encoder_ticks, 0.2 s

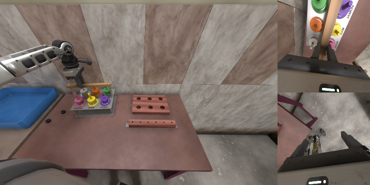R joints 106 101 -94 129 -85 101 -132, 270 -401 1053, 0 0 -100, -34 -94 0, 110. L joints 76 71 -74 81 -95 93 119, 448 476 997, 0 1 -100, -94 -34 0, 21. Torso joints 463. Base. Camera 119 23 1342, 70 21 -68, 28 -96 0
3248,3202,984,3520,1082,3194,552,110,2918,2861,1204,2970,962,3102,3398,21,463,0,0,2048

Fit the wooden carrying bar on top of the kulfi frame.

3249,3201,984,3520,1083,3195,553,110,2914,2863,1205,2965,972,3095,3391,10,463,0,0,2048
